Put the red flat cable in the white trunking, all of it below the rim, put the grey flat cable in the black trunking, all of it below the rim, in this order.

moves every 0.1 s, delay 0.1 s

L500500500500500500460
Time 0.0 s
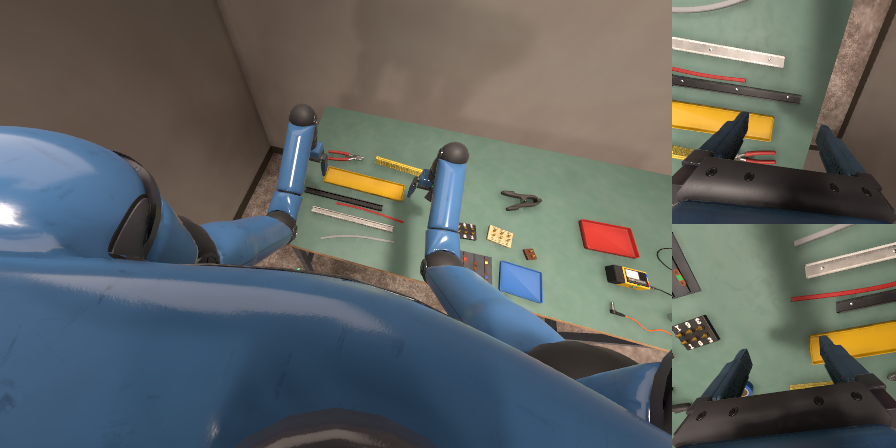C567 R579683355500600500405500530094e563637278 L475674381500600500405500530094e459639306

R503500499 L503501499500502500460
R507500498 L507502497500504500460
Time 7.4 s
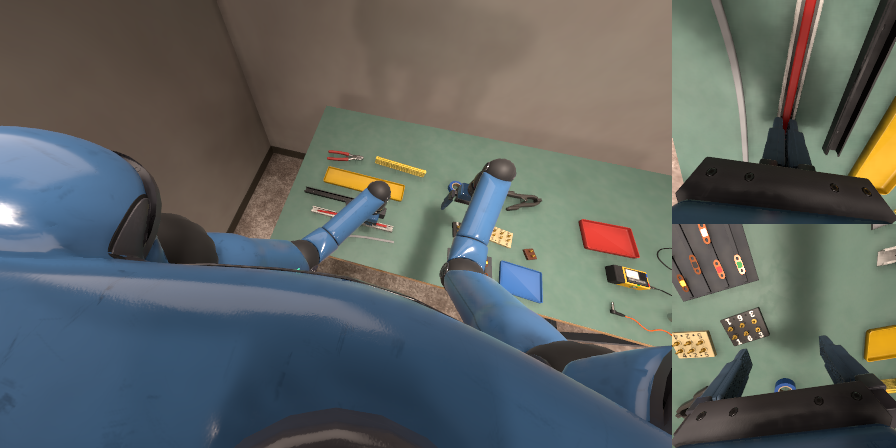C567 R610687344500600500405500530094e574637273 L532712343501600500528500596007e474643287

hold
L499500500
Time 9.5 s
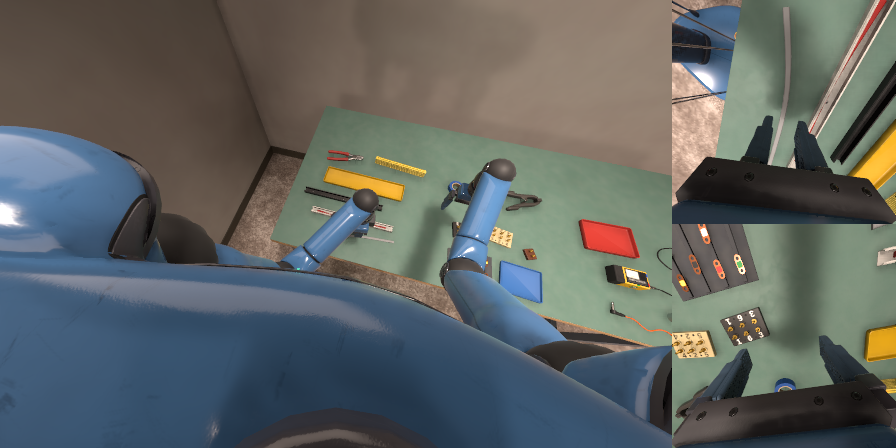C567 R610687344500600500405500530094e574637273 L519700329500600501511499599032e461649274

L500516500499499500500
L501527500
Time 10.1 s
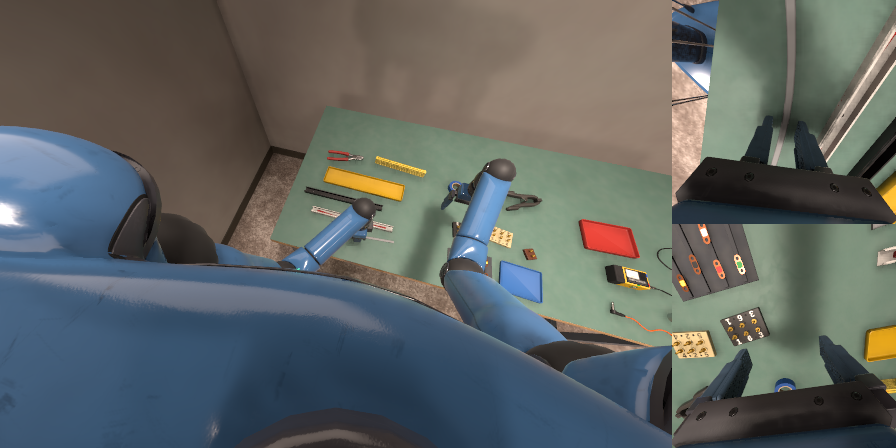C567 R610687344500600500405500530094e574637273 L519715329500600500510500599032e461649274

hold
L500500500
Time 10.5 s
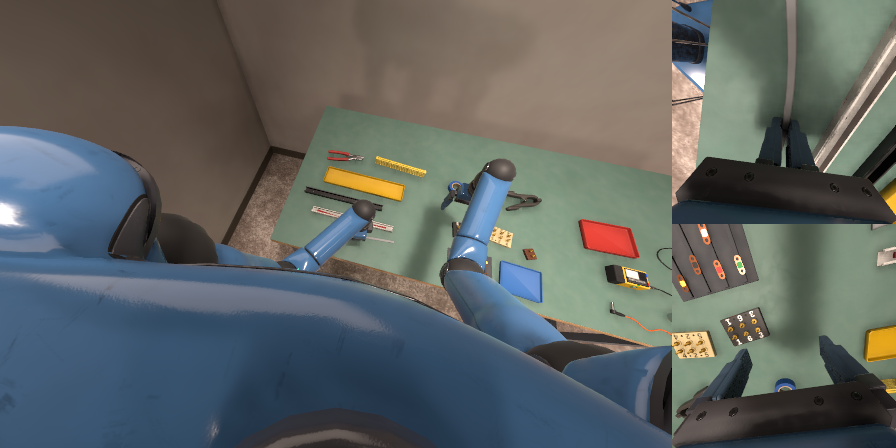C567 R610687344500600500405500530094e574637273 L519716329500600500510500599007e461649275

hold
hold
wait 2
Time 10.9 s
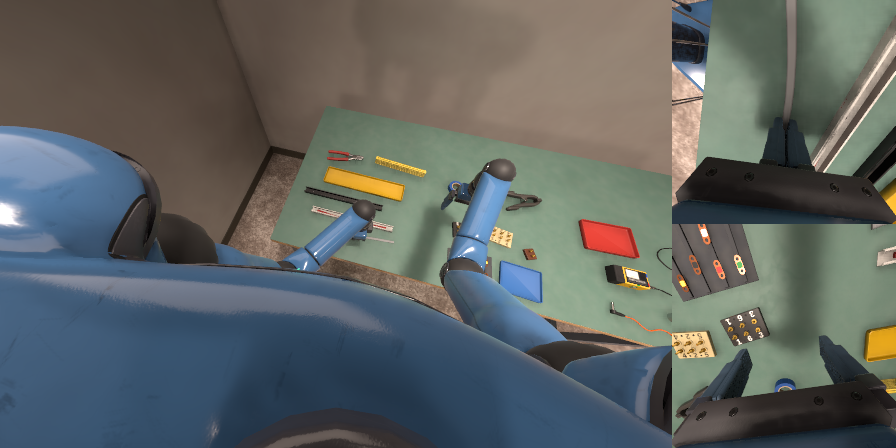C567 R610687344500600500405500530094e574637273 L519716329500600500510500599007e461649274

L500493500
L500485500
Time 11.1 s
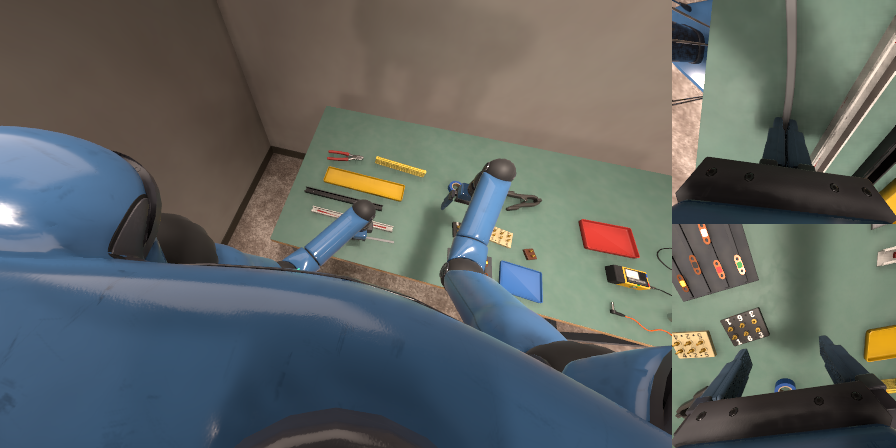C567 R610687344500600500405500530094e574637273 L519716329500600500510500599007e461649274

L499472500
L498463503
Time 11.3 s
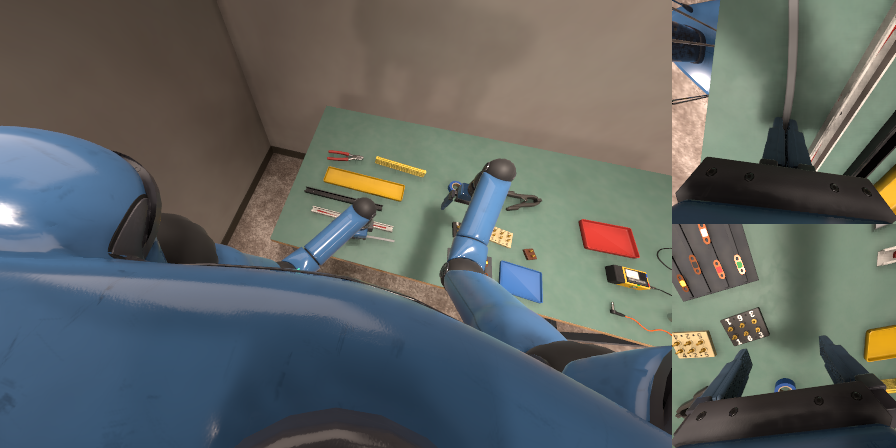C567 R610687344500600500405500530094e574637273 L519712329500600500510500599007e461649274

L493470519499502500500
L488482537499505500500
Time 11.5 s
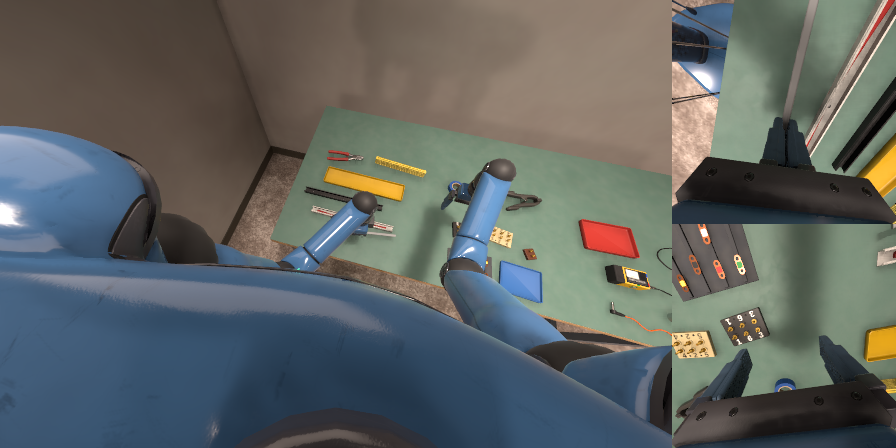C567 R610687344500600500405500530094e574637273 L519703331501600500511499599007e461649274

L486492547500506501500
L485497549501505501500
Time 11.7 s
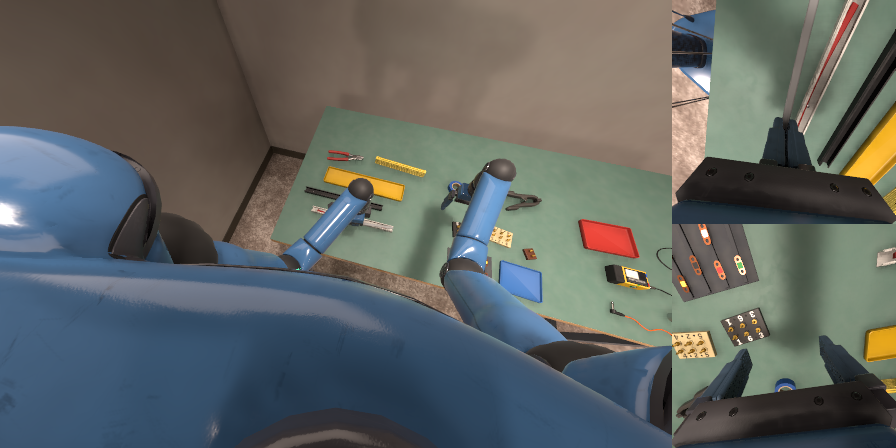C567 R610687344500600500405500530094e574637274 L516700340501600499515501599007e463648279

L485499548501505500500
L485500547501506500500
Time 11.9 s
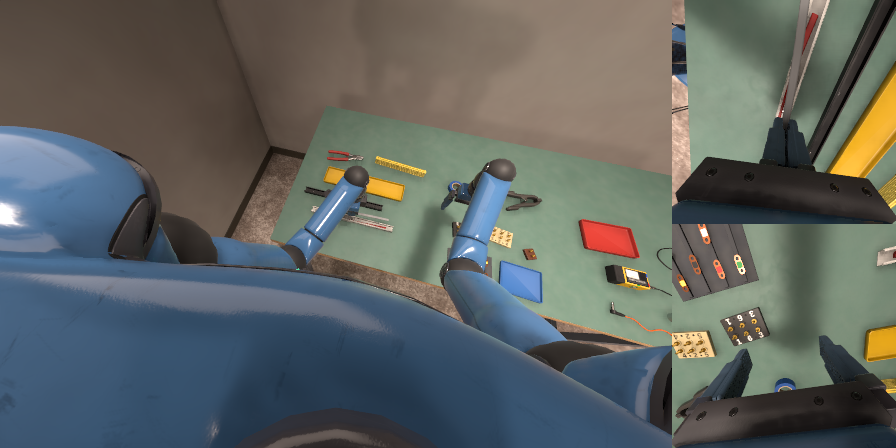C567 R610687344500600500405500530094e574637273 L512700351500600500519500598007e465646284

L485503545500505500500
L487505540500504500500
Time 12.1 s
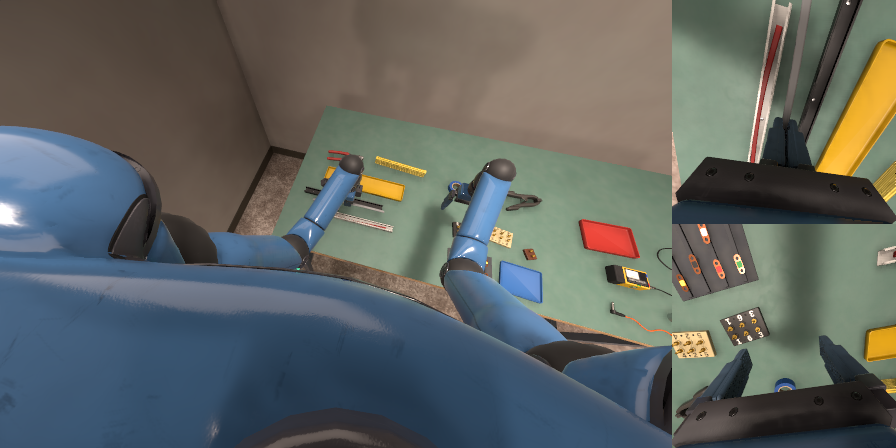C567 R610687344500600500405500530094e574637273 L509701361500600500523500597007e467644291

L491507528501503500500
L495508515501502500500
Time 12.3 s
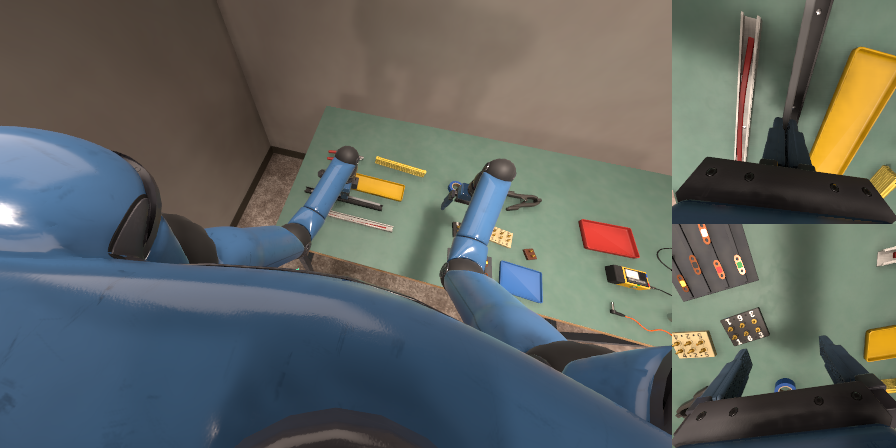C567 R610687344500600500405500530094e574637273 L506702370500600499526501597007e469641299

L499505505
L500501501
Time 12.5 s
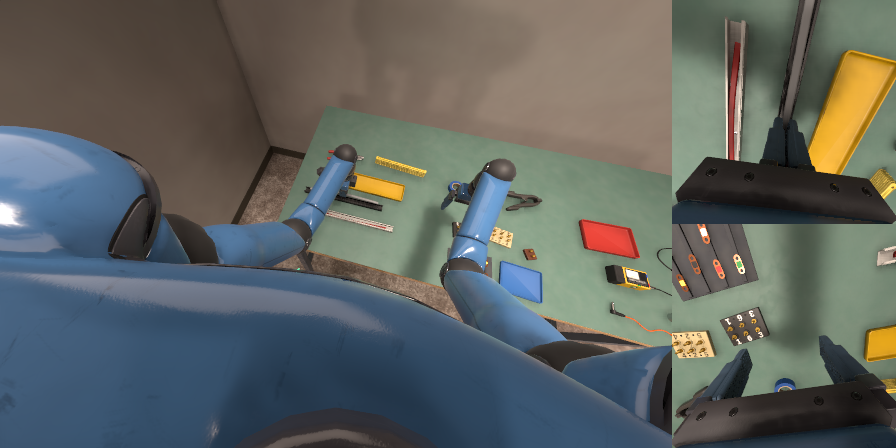C567 R610687344500600500405500530094e574637273 L506704372500600499527501596007e469640301

hold
hold
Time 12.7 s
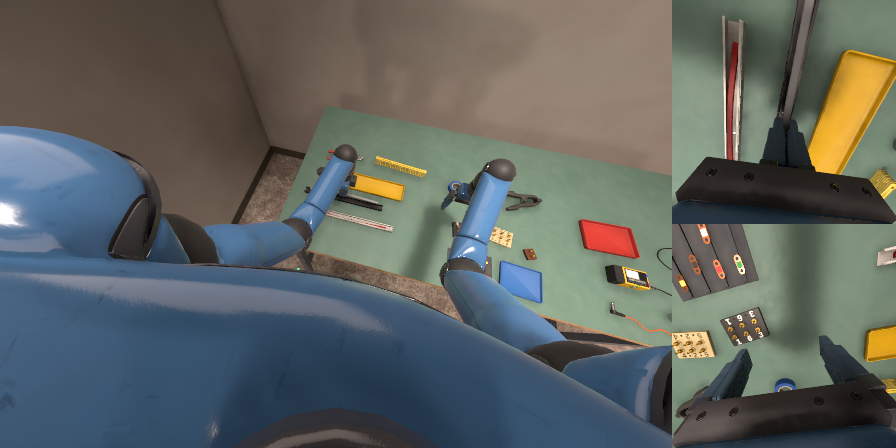C567 R610687344500600500405500530094e574637273 L506704372500600500527500596007e469640301

hold
hold
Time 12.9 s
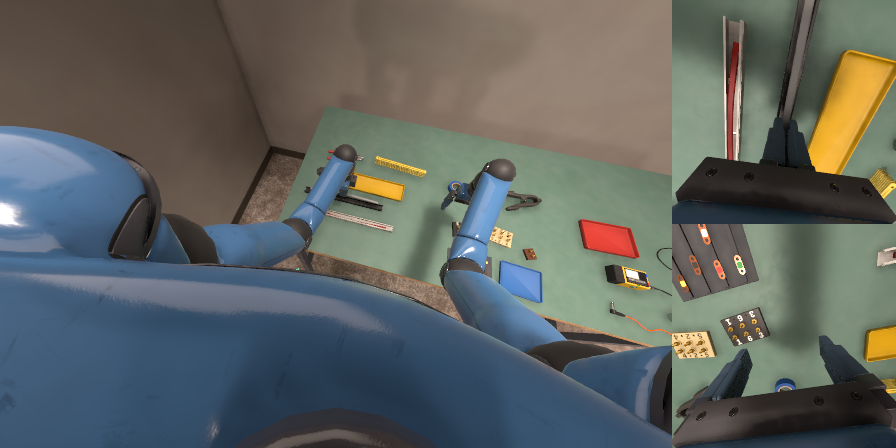C567 R610687344500600500405500530094e574637273 L506704373500600500527500596007e469640302

L500506500
L500512499
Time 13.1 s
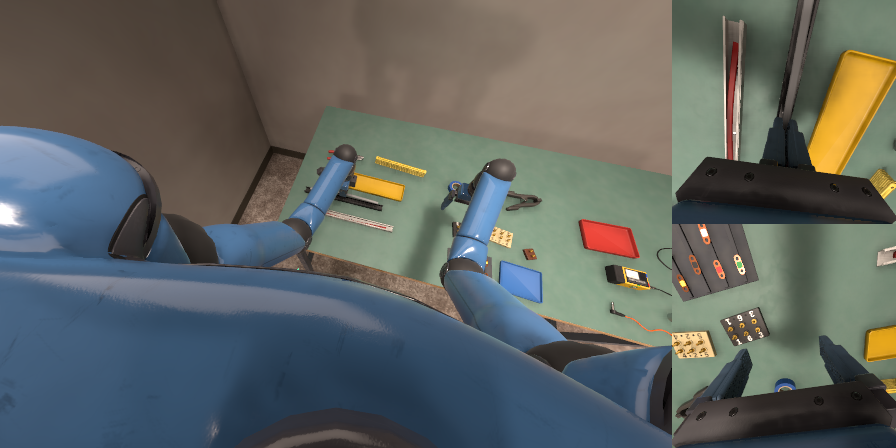C567 R610687344500600500405500530094e574637273 L506704372500600500527500596007e469640301

L500513499
L500511500
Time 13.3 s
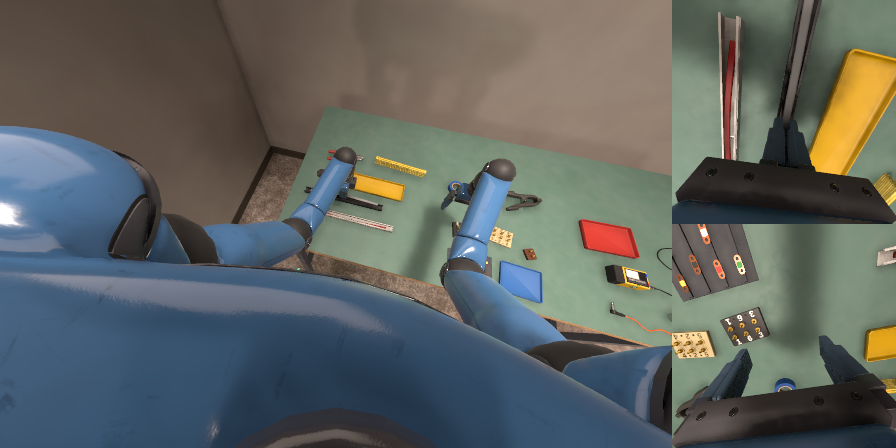C567 R610687344500600500405500530094e574637273 L506708372500600500527500596007e469640302

L500510500
L500509500501500500510
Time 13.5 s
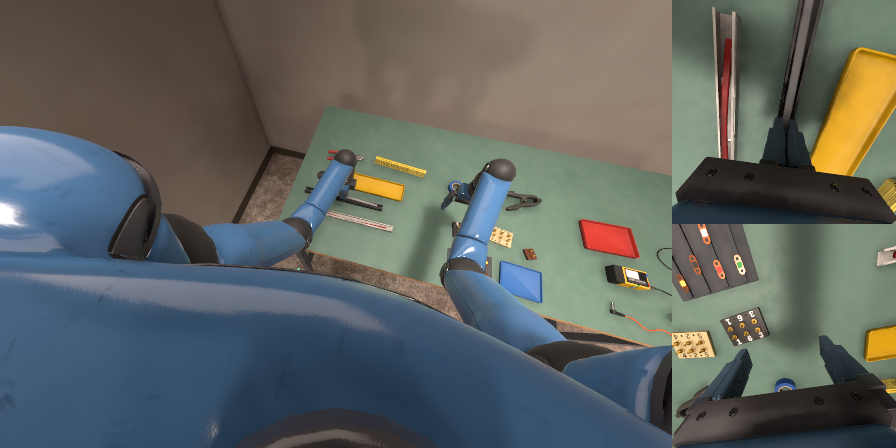C567 R610687344500600500405500530094e574637273 L506710372500600500527500596007e469639302

L500505500501500500509
L500502500
